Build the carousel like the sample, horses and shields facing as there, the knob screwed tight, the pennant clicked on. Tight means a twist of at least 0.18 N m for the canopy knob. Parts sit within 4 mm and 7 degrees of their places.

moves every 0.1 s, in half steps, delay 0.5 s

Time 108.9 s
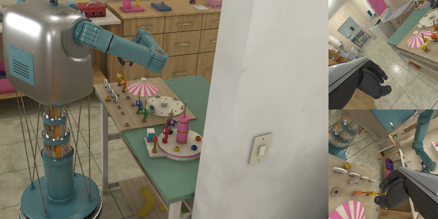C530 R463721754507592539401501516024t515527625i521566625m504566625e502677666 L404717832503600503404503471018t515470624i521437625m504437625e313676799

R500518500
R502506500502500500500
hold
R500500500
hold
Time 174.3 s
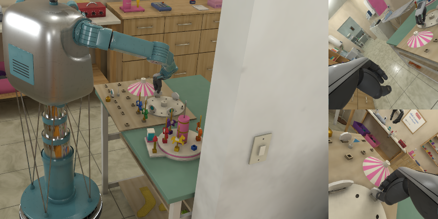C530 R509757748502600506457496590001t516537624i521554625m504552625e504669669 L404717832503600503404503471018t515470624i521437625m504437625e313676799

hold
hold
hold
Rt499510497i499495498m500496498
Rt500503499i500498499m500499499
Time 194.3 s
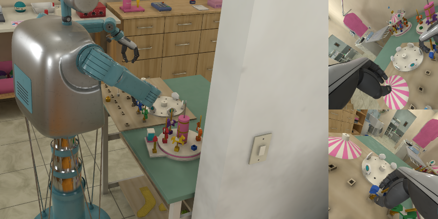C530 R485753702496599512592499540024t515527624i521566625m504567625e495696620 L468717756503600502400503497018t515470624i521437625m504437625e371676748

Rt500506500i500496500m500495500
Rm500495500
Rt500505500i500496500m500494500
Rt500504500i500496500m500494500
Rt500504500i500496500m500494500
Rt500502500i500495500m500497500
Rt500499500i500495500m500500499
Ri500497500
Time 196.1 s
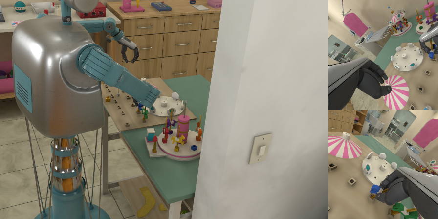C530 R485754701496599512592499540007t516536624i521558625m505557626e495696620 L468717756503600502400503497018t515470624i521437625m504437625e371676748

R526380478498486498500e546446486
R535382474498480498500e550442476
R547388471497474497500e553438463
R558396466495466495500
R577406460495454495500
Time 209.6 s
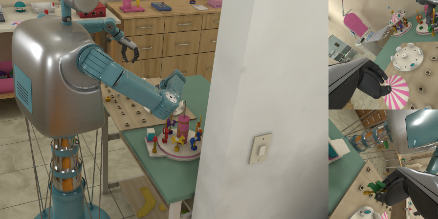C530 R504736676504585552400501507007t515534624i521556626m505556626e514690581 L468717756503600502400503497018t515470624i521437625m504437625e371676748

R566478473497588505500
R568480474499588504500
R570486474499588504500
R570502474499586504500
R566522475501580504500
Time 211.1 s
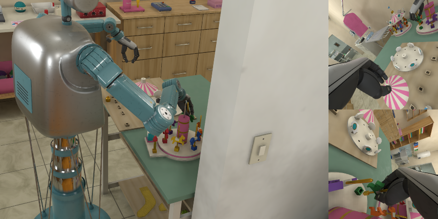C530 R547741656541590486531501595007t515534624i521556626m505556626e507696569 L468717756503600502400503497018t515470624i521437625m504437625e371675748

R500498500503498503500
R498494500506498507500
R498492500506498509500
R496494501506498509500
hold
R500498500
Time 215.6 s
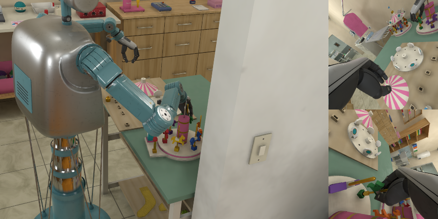C530 R546743656535593492529497596007t515535624i521557626m505556626e507696566 L468717756503600502400503497018t515470624i521437625m504437625e371675748

R500512500
R500512500
R498514500
R498512500
R500498500
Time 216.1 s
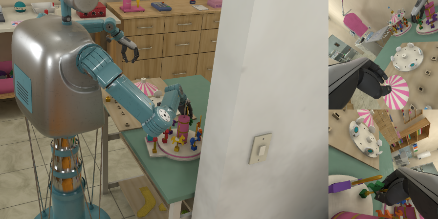C530 R546746657535593492529497596007t515535624i521557626m505556626e506697567 L468717756503600502400503497018t515470624i521437625m504437625e371675748

hold
hold
hold
hold
hold
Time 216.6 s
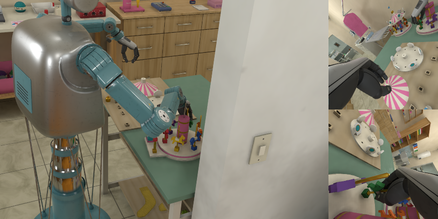C530 R546748656536593492529497596007t514535624i521556626m505556626e506698567 L468717756503600502400503497018t515470624i521437625m504437625e371675748

R498498500t502513496i500492497m500495498
Rt501505499i500497499m500498499
Rt500499500i500501500m500501500
Rt500499500
Rt500498500i500502500m500502500
Rt500498500i500502500m500502500
Rt500496500i500506500m500506500
Rt500495499i500507499m500507499
Rt500497499
Ri500503500
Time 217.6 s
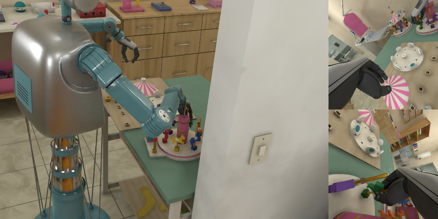C530 R546748657535593492529497596012t515532625i521558626m505558626e506698567 L468717756503600502400503497018t515470624i521437625m504437625e371675748

R500498500
R500488500
R500472500
R500446500
R500422500500500502500
R494414510501502504500
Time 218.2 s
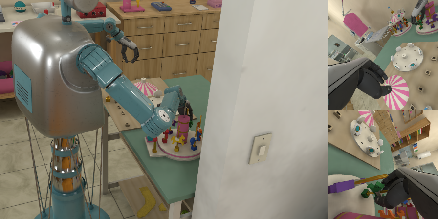C530 R546748657535593492529497596023t515528624i521565625m505565625e506698567 L468717756503600502400503497018t515470624i521437625m504437625e371675748

R482424522502502508500
R462472550504506518500
R443522574506508525500
R432554589507510529500
R430558590509510529500
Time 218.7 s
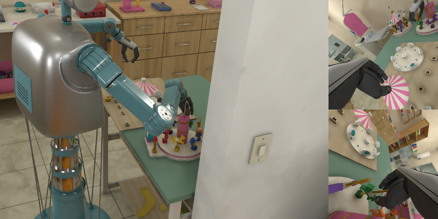C530 R546735657535593493529497596023t515528624i521566626m505566625e509693567 L468717756503600502400503497018t515470624i521437625m504437625e371675748

R436554582510510526500
R444546570509508523500
R460534550506506517500
R474522532505502511500
R489510515
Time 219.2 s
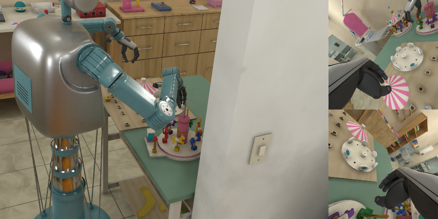C530 R532735673516599495535499594023t515528624i521566626m505566625e506699584 L468717757503600502400503497018t515470624i521437625m504437625e371675748

hold
R500500500
hold
hold
hold
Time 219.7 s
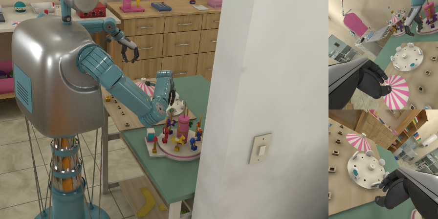C530 R521744687500600500540500592023t515528624i521566626m505566625e501703593 L468717757503600502400503497018t515470624i521437625m504437625e371675748

hold
hold
R502500498
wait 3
B501502499
B503510495
B507521488
B511532482
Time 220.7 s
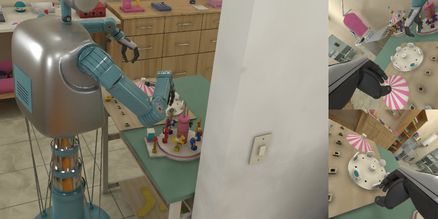C530 R521745687500600501540499592023t515528624i521566626m505566625e501704593 L468717756503600502400503497018t515470624i521437625m504437625e371675748

B514542477
B517550472
B519556468
B521560467
R500500502 B521561466
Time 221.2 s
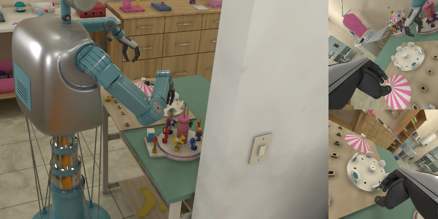C530 R520744691500600501543499590023t515528624i521566626m505566625e497704598 L469717762503600502400503500018t515470624i521437625m504437625e372675757

B521559467
B520556468
B518551471
B515543476
B511533481
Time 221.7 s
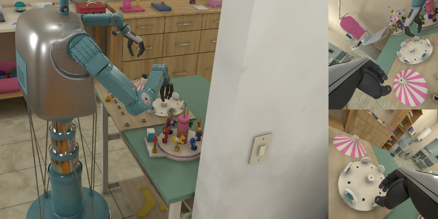C530 R518745708500600501553499585023t515528624i521566626m505566625e484704618 L476717785504600502401503512018t515470624i521437625m504437625e379675791

B507523487
B504512493
hold
hold
hold
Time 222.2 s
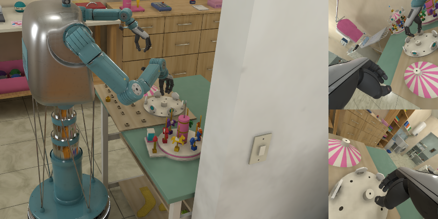C530 R518745723500600500562500579023t515528624i521566626m505566625e476704636 L484717803504600501402503522018t515470624i521437625m504437625e388675819

hold
hold
hold
R500500500
hold
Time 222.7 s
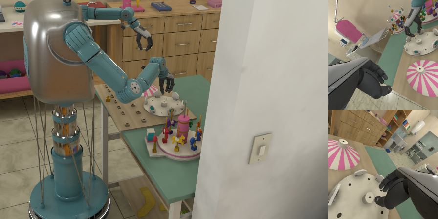C530 R519745724500600501562499578023t515528624i521566626m505566625e475704638 L485717804504600501403503523018t515470624i521437625m504437625e390675822

hold
hold
R500508500t500496501i500504500m500504500
R498520502t500491501i500509500m500509500
R497538503t500487500i500513500m500513500
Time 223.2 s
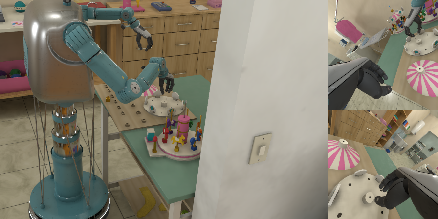C530 R518745724500600501562499578023t515528624i521566626m505566625e475704638 L485717805504600501403503523018t515470624i521437625m504437625e390675822

R498546502
R498542502
R498528500
R500514500
hold
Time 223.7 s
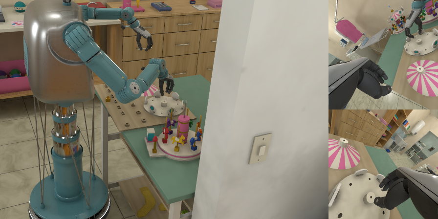C530 R518748725500600501562500578038t515520625i521574626m505574625e474705639 L485717805504600501403503523018t515470624i521437625m504437625e390675822

hold
hold
hold
R500508500
R500518500
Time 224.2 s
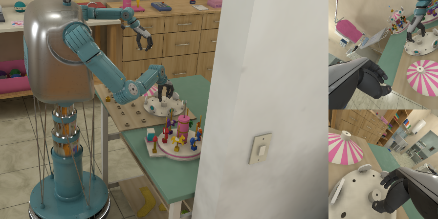C530 R518755725500600501562499578050t515514624i521579626m505579625e472706640 L485717805504600501403503523018t515470624i521437625m504437625e390675822

R500530498498500498500
R500536500
R500532500
R500524500
R500512500
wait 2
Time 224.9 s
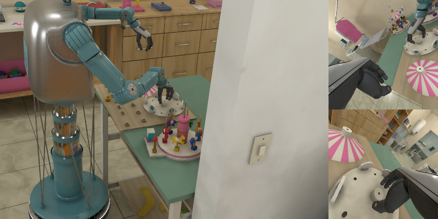C530 R518760725501600500563500578050t515514624i521579626m505579625e471707641 L485717805504600501403503523018t515470624i521437625m504437625e390675822

R500500500t501503500i500497500m500497500
Rt501506500i500495500m500495500
Ri500494500
Rt500504500i500494500m500495500
Rt500504500i500494500m500495500
Ri500494500m500495500
Rt500503500i500494500m500495500
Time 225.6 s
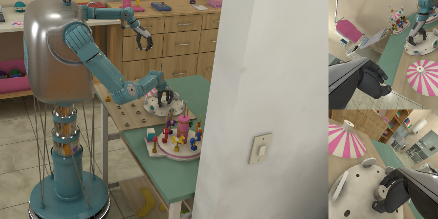C530 R518763725501600500562500578049t515515624i521579626m505579625e470708642 L485717805504600501403503523018t515470624i521437625m504437625e390675822

Rt500503500i500493500m500495500
Rt500504500i500499499m499495500
Rt500499500m499495500
Rt500505499i499492498m500498499
Rt501518495i499483496m501495497
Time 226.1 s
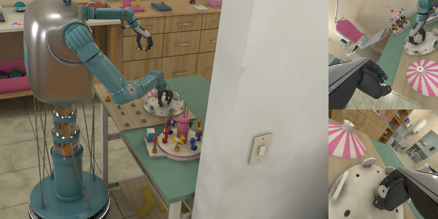C530 R518763725501600500562500578033t515522624i521569626m505570625e470708642 L485717805504600501403503523018t515470624i521437625m504437625e390675822

Rt502524493i499481495m501493497
hold
R500498498t501525493i499482494m500493498
R500484498t502528491i499479493m500492497
R501466496t502531489i499478492m500491496
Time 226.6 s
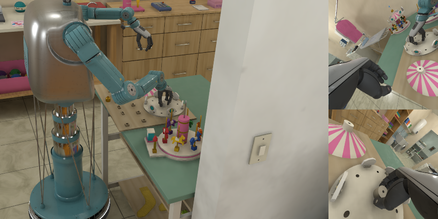C530 R518763725501600500562500578029t515523624i521567625m504566626e470708642 L485717805504600501403503523018t515470624i521437625m504437625e390675822

R510438481502502500500t503533488i499477491m500490496
R520414461500504500500
R530396440500504500500t505532488
R533388429500504502500
R536384422500506502500
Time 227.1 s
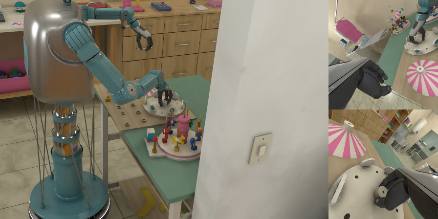C530 R518761724501600500563500578026t514524624i522564626m504566625e470708640 L485717805504600501403503523018t515470624i521437625m504437625e390675822

R535384420500506500500
R535386416500506500500e527444439
R534390413498506500500t508531488i496477491m501490496
R532396407
R531402399500504500500
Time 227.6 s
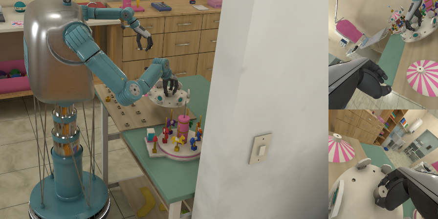C530 R524738711501600500565499576024t513526624i524564626m504565625e475702630 L485717805504600501403503523018t515470624i521437625m504437625e390675822

R528412389500506500500
R523424382500506502500
R517442373500504502500
R513456368498504500500
R511466364498504500500t507531488i495476490
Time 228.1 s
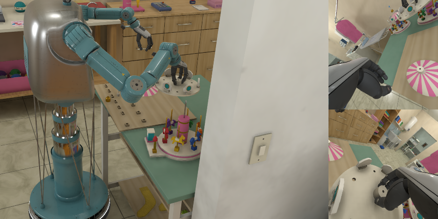C530 R533711689501600500569500573024t514526624i525564626m504565625e481689615 L485717805504600501403503523018t515470624i521437625m504437625e390675822

R508476371
R505508396500504500500
R505538429
R502548465
R501540487498500500500t499532488i502477491m501492497
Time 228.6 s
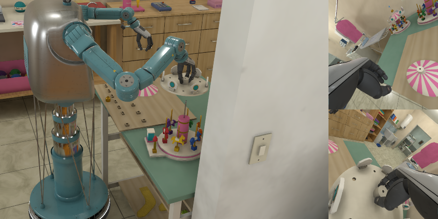C530 R538694653500600500572500569024t515526624i524565626m504565625e473674590 L485717805504600501403503523018t515470624i521437625m504437625e390675822

R500522498
Rt497531488
hold
hold
R500500502
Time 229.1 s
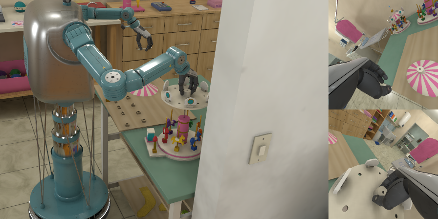C530 R539700637500600500573500568024t522525624i518565626m504564624e464668581 L485717805504600501403503523018t515470624i521437625m504437625e390675822

hold
Ri497477491m500488495
hold
hold
R498498500500502498500
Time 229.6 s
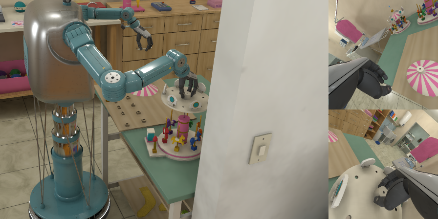C530 R539702637500600499573500568025t516526624i523564626m505566625e464669581 L485717805504600501403503523018t515470624i521437625m504437625e390675822

R497498503499508494500
R497500503498512492500
R497500505498512490500i497483493m501487495
R497500503498508492500
R498504502
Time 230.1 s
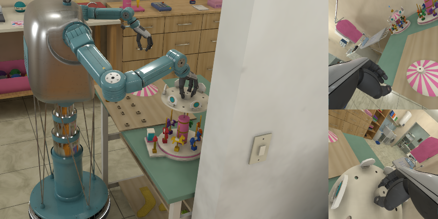C530 R539702637500600499573500568024t516526624i523564626m504566625e464669581 L485717805504600501403503523018t515470624i521437625m504437625e390675822

R500506500
R500510500
R498510500i498485494m501486494
R500498500
hold
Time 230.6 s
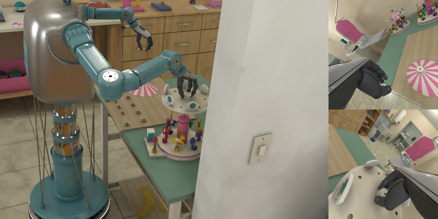C530 R538703637507600497578496562021t515527623i522559624m504567626e461667579 L485717805504600501403503523018t515470624i521437625m504437625e390675822

hold
Rt502516494i500487495m500494499
hold
Rt503515494i501485494m500498501
R498506502t503518492i501483493m500496500
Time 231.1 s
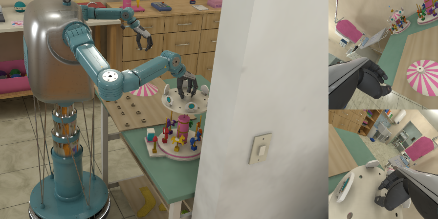C530 R538703638507600497578496562000t516542619i520551622m505558622e462668579 L485717805504600501403503523018t515470624i521437625m504437625e390675822

R498506500t503513495i502487495m500498501
R496504501t502506498i503491497m500500501
R497502503t501499500i502495499m500502502
Rt500491503i501505502m500504503
Rt499495503i501502502m500500503
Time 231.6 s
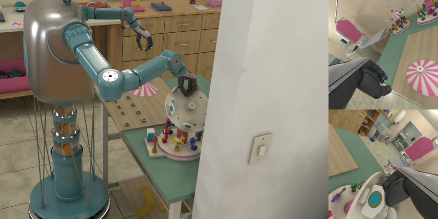C530 R539702637507600497578496562000t515543620i517552623m505552621e462667579 L485717805504600501403503523018t515470624i521437625m504437625e390675822

Rt500496502
Rt500500501i501501502m500496500
Rt500501501i500501501
Ri500501501
Rt500502500i500501500
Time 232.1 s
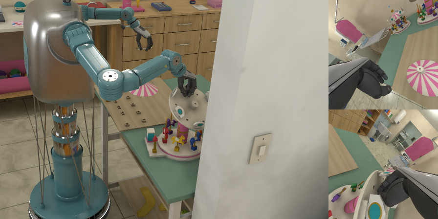C530 R538702637507600497578496562000t515537623i521551624m505554625e462667579 L485717805504600501403503523018t515470624i521437625m504437625e390675822

R498504500t500504500
hold
Rt501504500i500500501
Rt501505499i500497499m500499500
Rt502517493i499488495m500494497
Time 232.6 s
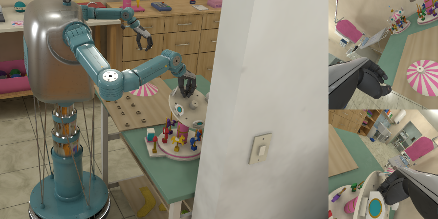C530 R538702637507600497578496562000t515537624i521550626m505550625e462667579 L485717805504600501403503523018t515470624i521437625m504437625e390675822

Rt502516494i499490495m500495497
Rt501506498i499498499m500499499
Rt502502499i500501500m500501500
hold
R498504502t502508497i500495498m500498499
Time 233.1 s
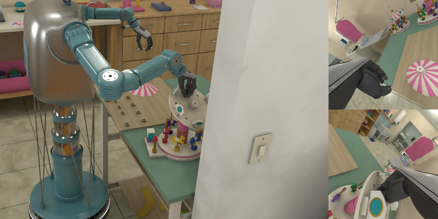C530 R538702637507600497578496562000t514540624i521549625m505550625e461667579 L485717805504600501403503523018t515470624i521437625m504437625e390675822

R496504509t504520492i498487494m500494497 B500498499
R494506518t506531485i497480490m501490495 B500495498
R494504526t506530485i498479489 B500491497
R492506530500498502500t507526487i499479490m501488495 B500489496
R492504530t505520490i498483492m499489495 B500489495
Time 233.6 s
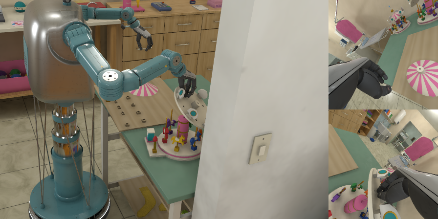C530 R539702637507600497578496562000t513541623i521550625m504550625e462667579 L485717805504600501403503523018t515470624i521437625m504437625e390675822

R494504526500498500500t504516493i498486494m497490495 B500491496
R494504520t504516493 B500494497
Rt503511496i498490496m499493496
Rt503505498i497494497m501496498
Rt502501500i497497499m501497499
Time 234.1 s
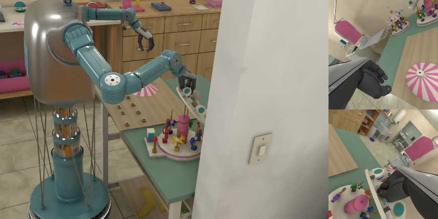C530 R539702637507600497579496562000t513546622i521549625m508552626e464670577 L488717800504600501403503524018t515470624i521437625m504437625e392675819

Rt502499501i498501500m501499499
Rt503501500i499500500
Rt503501500
Ri499498499
Rt503503499i499496498m500497498
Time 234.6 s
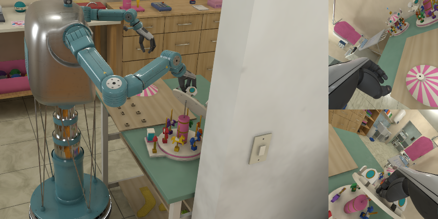C530 R539702638507600497579496561000t513545623i522547624m504550626e465672576 L489717798504600501403503525018t515470624i521437625m504437625e394675816

Rt503504499i499495498m500496498
Rt503502500i499498499m500497499
R500500500500500500500t502498500i500501500m500499499
Rt502497500i501502500m500499499
Rt502497500m500499499
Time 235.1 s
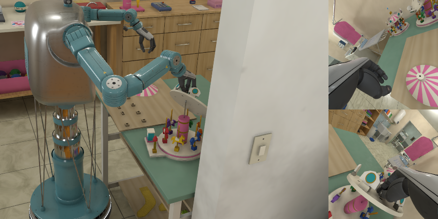C530 R539702638507600497579496562000t512546623i521549625m504551626e465672576 L489717798504600501403503525018t515470624i521437625m504437625e394675816

Rt502499500i501501500
hold
Rt501499500
hold
Rt501498500i501502501 L501500494502502500500t500506500i500494500m500494500
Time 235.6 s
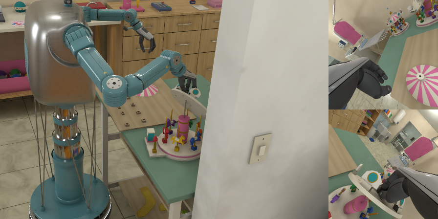C530 R539702638507600498579496562000t512545622i522548625m504552626e465672576 L489717798504600501403503525018t515470624i521437625m504437625e394675816

L500498484504508501500
L502496465509518504500
L503494440514530507500
Rt501507497i500494497m500496498 L504494417520540508500
Rt502518491i498487493m500492496 L505492403526546506500
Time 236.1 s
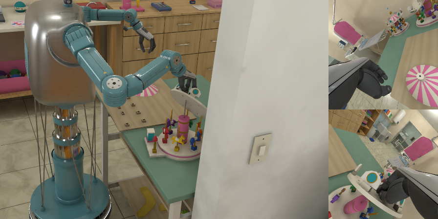C530 R539702638507600498579496562000t512544622i522548625m504551625e465672576 L490717797504600502403503525020t515471624i521436625m504436625e394675816

L503490395528550504500
Rt501509496i497496498m501494498 L503490393529552502500
Rt499497501i499502502m501497500 L503490393529552500500
Rt499489504i500506503m501499501 L503492393528552498500
Rt498490503 L501492393527552494500
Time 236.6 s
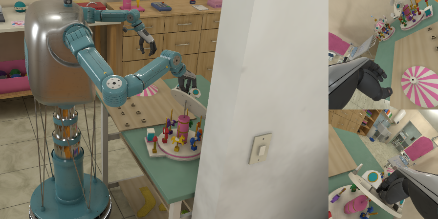C530 R539702638507600497579496562000t513547620i525546624m503550625e465672576 L490716781501599516414493551029t515475624i521431625m504431625e404676813

Ri500504502m500502500 L499492396527552492500
Rt498493502 L499492396526552488500
Rm500502500 L500492398526552486500
Rt497492502i501504501 L500492398525552484500e555488451
L498494398523552483500e550486450
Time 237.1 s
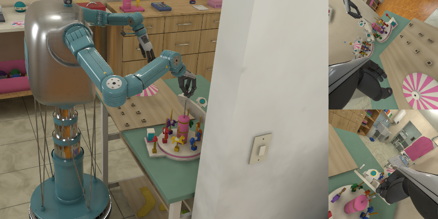C530 R539702638507600497579496562000t514549619i524547625m503549626e465672576 L491713757513592536442478578030t515475624i521431625m504431625e418677806

Ri502503501 L498494398520554479500
Rt497492502 L498494400518554478500
Ri501501500 L499494402515552476500
L500492402513552475500
Ri499500500 L501494403510552473500
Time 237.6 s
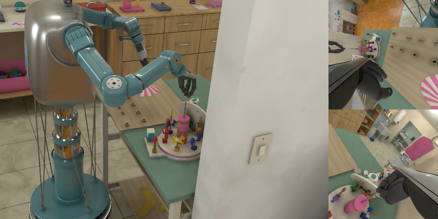C530 R539702638507600497579496562000t514549618i524550625m503549625e465672576 L492711728546578543482461590030t515475624i521431625m504431625e436674791

Rt498489502i498501501m501501500 L499494404506552474500
Rt498491502 L502496407504552472500
Rt500493502i498500500 L509496412502552471500
Ri499498500 L519498420500550471500
Rt502499501i499499500 L527502426498550474500
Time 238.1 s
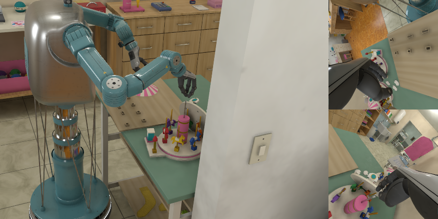C530 R539702638507600497579496562000t512542620i525552626m503550626e465672576 L493708701578559523514449585030t515475624i521431625m504431625e444673778

Rt502500501i499499500 L536506432496548474500
Rt503504499i498494497m500497498 L546508439492548475500
Rt503516495i498486494m500493497 L551510445491546477500
Rt504527488i497480489m501489494 L555512453491544479500e517468474
Ri498487492 L549510462490536484500e517468467
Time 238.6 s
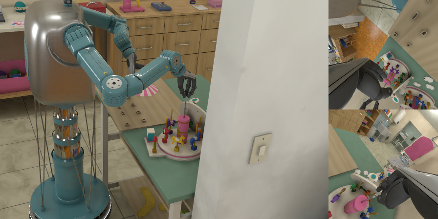C530 R539702638507600497579496562004t511533622i523552626m504551626e465672576 L496707680591539489534441574030t515475624i521431625m504431625e447673771

Rt503515494i498494496m500497498 L540506477491524488500e514470472
Rt502506498i500498498m498499499 L528500490494514491500e510476479
Rt501497501i501502501m498501501
Rt501492502i499505502m499502501 L504500501
Rm500502501
